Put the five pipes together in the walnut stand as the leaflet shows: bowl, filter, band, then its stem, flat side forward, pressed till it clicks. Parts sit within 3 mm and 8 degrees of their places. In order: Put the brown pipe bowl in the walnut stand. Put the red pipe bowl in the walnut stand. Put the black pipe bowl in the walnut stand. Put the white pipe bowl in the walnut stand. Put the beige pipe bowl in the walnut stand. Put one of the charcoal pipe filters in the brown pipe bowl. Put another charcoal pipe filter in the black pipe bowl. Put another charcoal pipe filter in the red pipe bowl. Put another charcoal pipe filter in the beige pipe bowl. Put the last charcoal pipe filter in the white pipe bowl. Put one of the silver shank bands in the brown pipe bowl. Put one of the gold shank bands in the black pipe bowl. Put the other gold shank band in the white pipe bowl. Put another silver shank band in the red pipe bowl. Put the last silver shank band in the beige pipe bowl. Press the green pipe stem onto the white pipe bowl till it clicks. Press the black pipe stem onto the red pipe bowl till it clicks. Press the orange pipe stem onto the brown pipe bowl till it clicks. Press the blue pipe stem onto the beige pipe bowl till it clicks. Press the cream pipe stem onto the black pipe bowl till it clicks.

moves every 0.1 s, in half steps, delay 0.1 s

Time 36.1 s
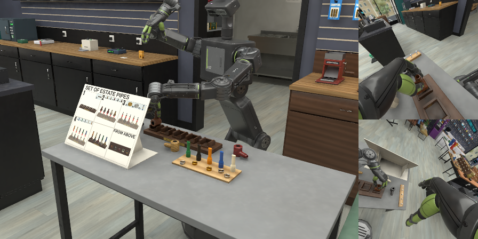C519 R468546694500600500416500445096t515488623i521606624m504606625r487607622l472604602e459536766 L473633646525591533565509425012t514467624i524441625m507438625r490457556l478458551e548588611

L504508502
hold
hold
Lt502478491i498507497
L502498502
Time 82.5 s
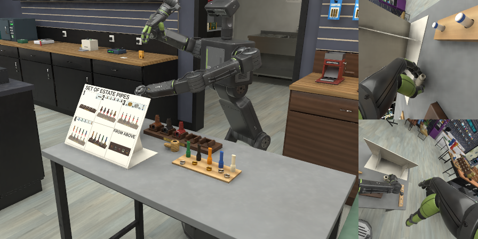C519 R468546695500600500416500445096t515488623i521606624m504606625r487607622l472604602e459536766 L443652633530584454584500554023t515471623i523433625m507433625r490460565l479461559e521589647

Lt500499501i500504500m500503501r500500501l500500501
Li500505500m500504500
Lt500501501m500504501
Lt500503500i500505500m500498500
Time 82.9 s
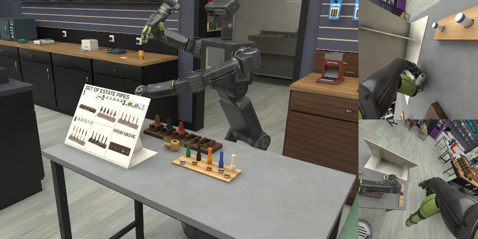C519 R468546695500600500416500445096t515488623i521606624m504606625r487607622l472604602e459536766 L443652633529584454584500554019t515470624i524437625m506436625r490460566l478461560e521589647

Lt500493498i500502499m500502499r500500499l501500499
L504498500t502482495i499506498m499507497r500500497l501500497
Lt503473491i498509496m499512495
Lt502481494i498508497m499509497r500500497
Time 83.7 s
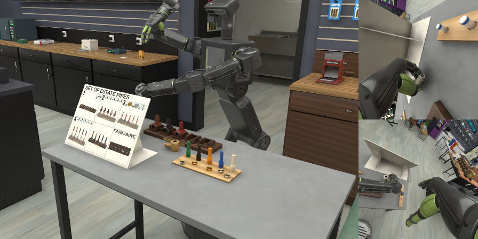C519 R468546695501600500416500445096t515488623i521606624m504606625r487607622l472604602e459536766 L444648632529584454584500554015t515468624i524439625m506437625r490460561l479461555e522588645

L547438449528508494500t501481493i498510497l500500498
L553440437534510497500t502478492i498511496m499511495r500499497l500500498
L553444433536510495500t502475490i498513495m499513494l500499498e564470407
L551452443536510495500t502474490
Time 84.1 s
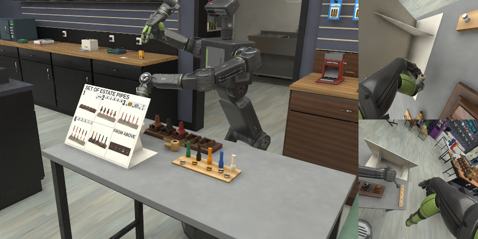C519 R469546694500600500416500445096t515488623i521606624m504606625r487607622l472604602e459536766 L454634620529592473588485546014t515468624i524439625m506437625r490460558l479460553e534581621

L549458457536512497500r499499499
L547466471536514499500l500499499
L542476481534514501500
L542482487534512501500t503474489r500499499l500499499
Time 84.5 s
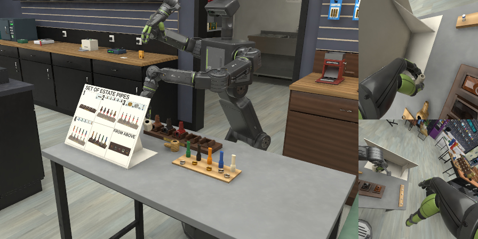C519 R468546694500600500416500445096t515488623i521606624m504606625r487607622l472604602e459536766 L462628614529596492591475533014t515468624i524439625m506437625r490459557l478459552e544579611

L542484491536512501500
L542486495536514503500
L542488497534514503500
L544490497532514503500
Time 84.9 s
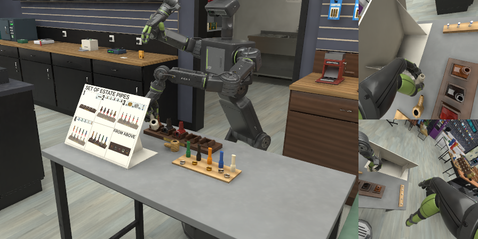C519 R468546694500600500416500445096t515488623i521606624m504606625r487607622l472604602e459536766 L471625613527595515594471516014t515467624i524439625m506437625r490458556l478458551e555581604

L544492497534516503500
L546494497534516503500
L548494495532516503500
L548494495530518503500
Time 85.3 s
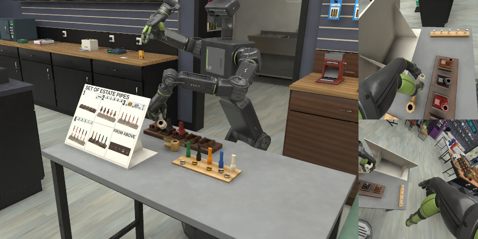C519 R469546694500600500416500445096t515488623i521606624m504606625r487607622l472604602e459536766 L481624613528590535596471497014t515467624i524439625m506437625r490458556l478458551e564585601

L548498497530520503500
L550500497532520505500
L552500495530522505500
L554500493528522504500
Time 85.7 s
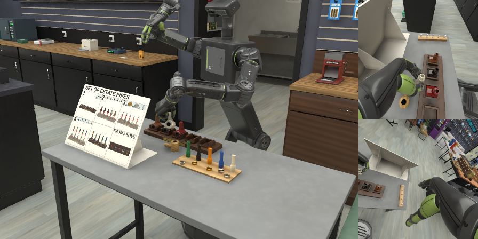C519 R469546694500600500416500445096t515488623i521606624m504606625r487607622l472604602e459536766 L492623613531581550595478477014t515467624i524439625m506437625r490458556l478458551e570589600

L554502495528524504500
L554504497528524504500
L554504497528524506500e506508502
L556506495528524506500
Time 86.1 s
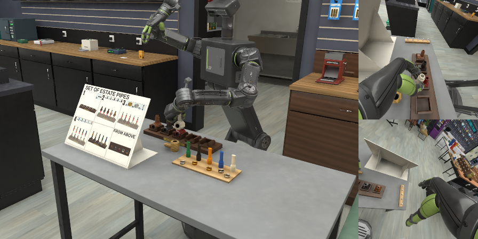C519 R469546694500600500416500445096t515488623i521606624m504606625r487607622l472604602e459536766 L503624612538571560589489457014t515467624i524439625m506437625r490458556l478458551e574592600

L554506495528524504500
L550512497526522504500
L544518497522520504500
L532522499514514502500
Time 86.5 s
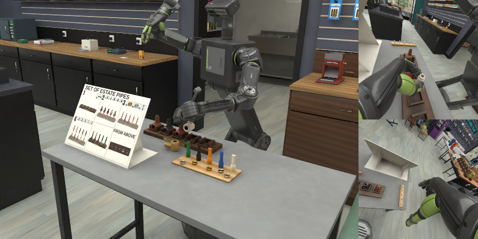C519 R469546694500600500416500445096t515488623i521606624m504606625r487607622l472604602e459536766 L515626610545560566581504441014t515467624i524439625m506437625r490458556l478458551e575595601

L516522502506506500500
L506512504502502500500
L502502504
hold
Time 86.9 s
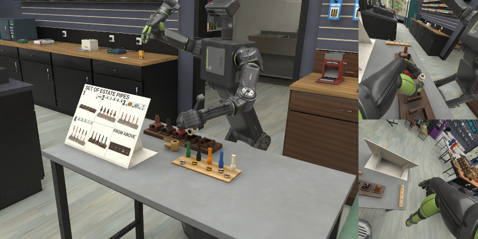C519 R469546694500600500416500445096t515488623i521606624m504606625r487607622l472604602e459536766 L518630610548557567578508438014t515467624i524439625m506437625r490458556l478458551e574597602

hold
hold
hold
L498496506
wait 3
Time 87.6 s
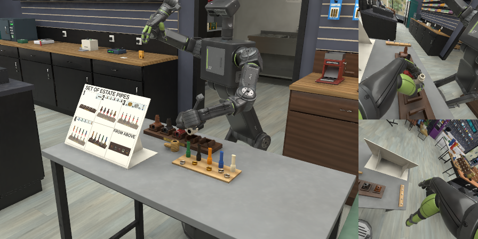C519 R469546694500600500416500445096t515488623i521606624m504606625r487607622l472604602e459536766 L518630610548557567578507438014t515467624i524439625m506437625r490458556l478458551e573597602

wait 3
L502500500496500498500
L502500498492500496500
L502500498492500496500
L502500498492500496500
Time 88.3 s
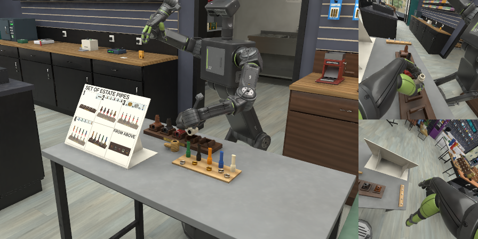C519 R469546694500600500416500445096t515488623i521606624m504606625r487607622l472604602e459536766 L518630610549558565578504438014t515467624i524439625m506437625r490458556l478458551e573597602

L502502500t504475490i497514495r500499500
L500506502
L500512502
L502516504
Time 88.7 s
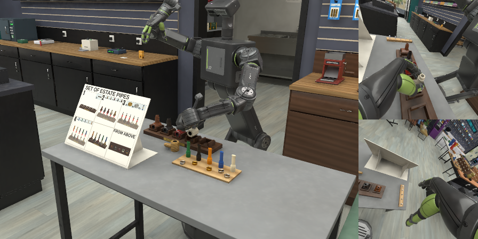C519 R469546694500600500416500445096t515488623i521606624m504606625r487607622l472604602e459536766 L518632609550559564578501438014t516467624i523439625m506437625r490457556l478458551e573597602

L504518506
L506516508
L504516506
L504518504
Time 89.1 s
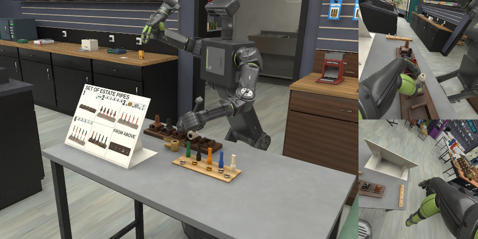C519 R469546694500600500416500445096t515488623i521606624m504606625r487607622l472604602e459536766 L518636610550559564578501438014t517467624i523438625m506438624r490457556l478458551e573598603

L504516502498502498500t501475490
L502510500
hold
hold
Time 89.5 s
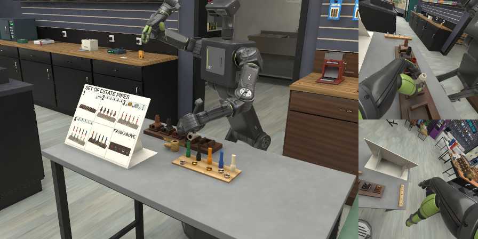C519 R469546695500600500416500445096t515488623i521606624m504606625r487607622l472604602e459536766 L519638611551559563577501437014t517467624i523438625m506438624r490457556l478458551e572599603

hold
Lt499475490m499512495
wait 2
L502494496
L502482496
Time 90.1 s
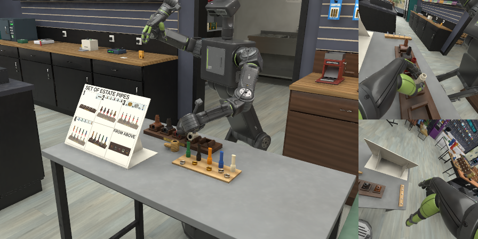C519 R469546694500600500416500445096t515488623i521606624m504606625r487607622l472604602e459536766 L519638611551559563577501437014t517467624i523438625m506438624r490457556l478458551e572599604

L502474498
L502470502
L502474504500498500500
L502478504
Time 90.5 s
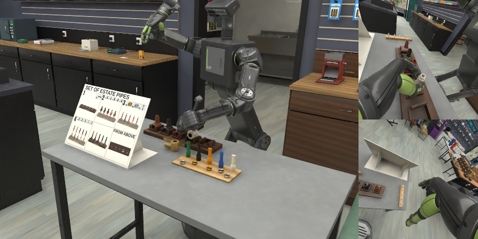C519 R468546694500600500416500445096t515488623i521606624m504606625r487607622l472604602e459536766 L518634610551559563578500437014t515467624i523438625m506437624r490457556l478458551e573598602

hold
hold
hold
hold
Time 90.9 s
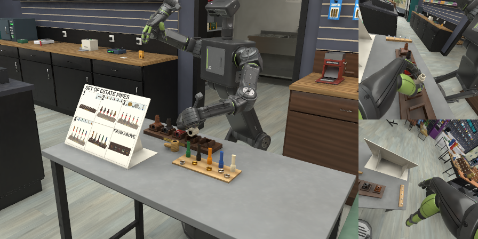C519 R469546694500600500416500445096t515488623i521606624m504606625r487607622l472604602e459536766 L519631610550559563578500438014t515467624i523438625m506437624r490457556l478458551e574597602

L502496504
hold
hold
hold
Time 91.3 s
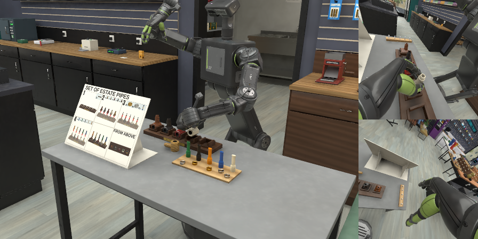C519 R469546694500600500416500445096t515488623i521606624m504606625r487607622l472604602e459536766 L519631610550559563578500438014t515467624i523438625m506437624r490457556l478458551e574597602

hold
L500498500504502498500t500476490m500512495
L498498500506504498500
L496498500508506496500
L498496500506506496500
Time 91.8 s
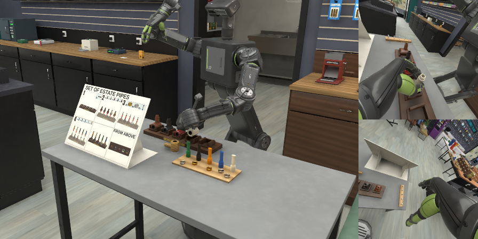C519 R469546694500600500416500445096t515488623i521606624m504606625r487607622l472604602e459536766 L518631610552557564577501437014t514468624i523439625m506437624r490457556l478458551e572597603

L500498500
L502502502
L502508502500500500500
L502514502
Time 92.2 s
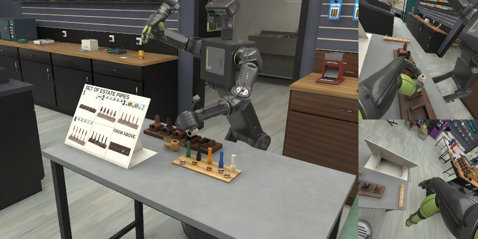C519 R468546694500600500416500445096t515488623i521606624m504606625r487607622l472604602e459536766 L518631609554554564576502435014t514468624i523439625m506437624r490457556l478458551e568597604

L502512504
L502506506
hold
hold
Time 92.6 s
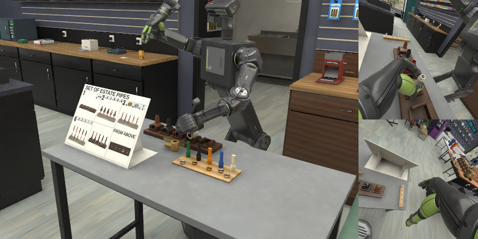C519 R469546694500600500416500445096t515488623i521606624m504606625r487607622l472604602e459536766 L518634609554554564576502435014t514468624i523439625m506437624r490457556l478458551e567598604

L502498502
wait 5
Lt503475490
hold
hold
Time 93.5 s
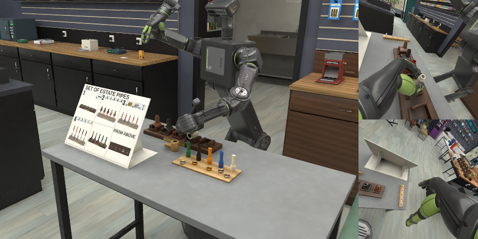C519 R469546694500600500416500445096t515488623i521606624m504606625r487607622l472604602e459536766 L518634609554554564576502435014t514468624i523439625m506437624r490457556l478458551e567598604

L502500506496496498500
L504500508490494496500e524496490
L506502508492494498500e520498490
L504504506e506500498
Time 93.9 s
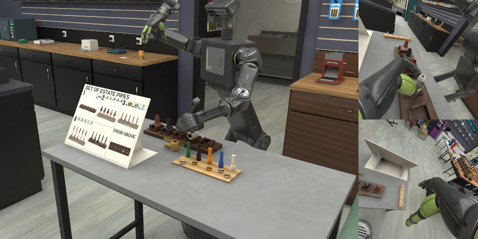C519 R468546694500600500416500445096t515488623i521606624m504606625r487607622l472604602e459536766 L518635610554555564577498436014t514468624i523439625m506437624r490457556l478458551e570598603

L502508504
L500508504
L502508504
L502506502
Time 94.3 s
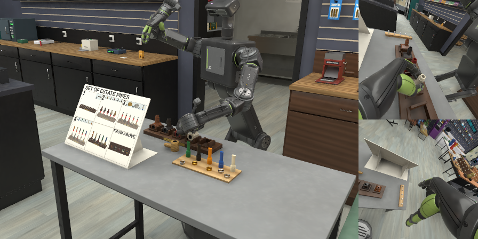C519 R469546694500600500416500445096t515488623i521606624m504606625r487607622l472604602e459536766 L518637610553556564578498437014t514468624i523439625m506437624r490457556l478458551e571598603

L502504502
L502502504
hold
hold
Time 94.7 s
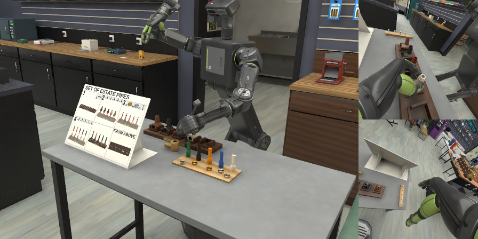C519 R469546694500600500416500445096t515488623i521606624m504606625r487607622l472604602e459536766 L518638610553556564578498438014t514468624i523439625m506437624r490457556l478458551e571598604

hold
L502500504t501487496i499507498m500506498
Lt499500500i500501500m500501500
Lt500502500i500498500m500498500
Lt500504500i500496500m500496500
Li500495500m500495500
Lm500497500
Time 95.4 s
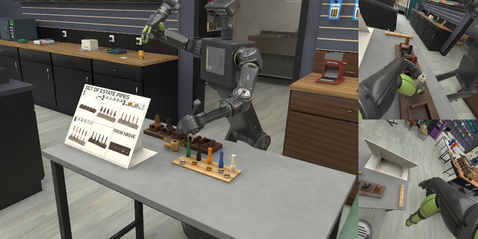C519 R469546694500600500416500445096t515488623i521606624m504606625r487607622l472604602e459536766 L518638610553556564578498437020t514471624i523437625m506435625r490457556l478458551e571599604

Lt500502500m499500500r500500501l500500501
Li500499500m500501500r500501502l500501504
Lt501501500i501499500m500500501r500502506l500501503
Lr500501504l501502505
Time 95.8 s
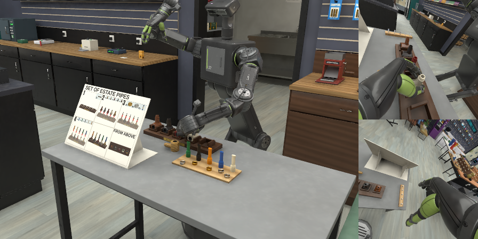C519 R469546694500600500416500445096t515488623i521606624m504606625r487607622l472604602e459536766 L518639610553556564578498438025t514474624i523433625m506433625r490458558l478459553e571599604

Ll500500503
Lr500500502l500500503
Ll500500502
L502482502t500504501i500497500m500497500r500500502
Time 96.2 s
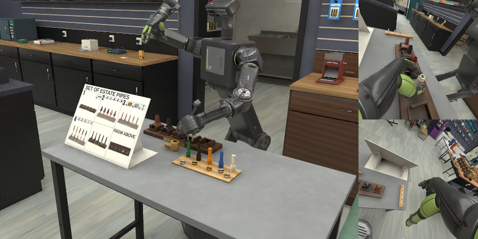C519 R469546694500600500416500445096t515488623i521606624m504606625r487607622l472604602e459536766 L518638610553556564578498438026t515474624i524433625m506432626r490459562l478460557e571599604

L500452502r500500502
L500428502498498500500t500503500i500497500r500500502l501500501
L498420502492494498500r500500502
L494432500486490498500
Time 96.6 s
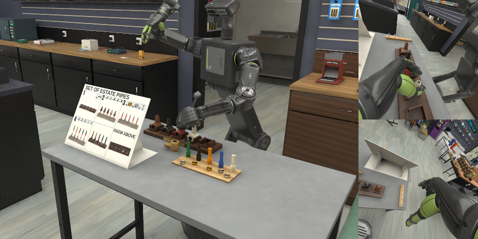C519 R469546694500600500416500445096t515488623i521606624m504606625r487607622l472604602e459536766 L518626610552557563579495439032t515477624i524429626m506430626r490459565l479460559e575595601

L488452498478484498500r500501501l500501501
L486474496472478498500r500501501
L486490496470476495500e528476486
L486500496470478495500
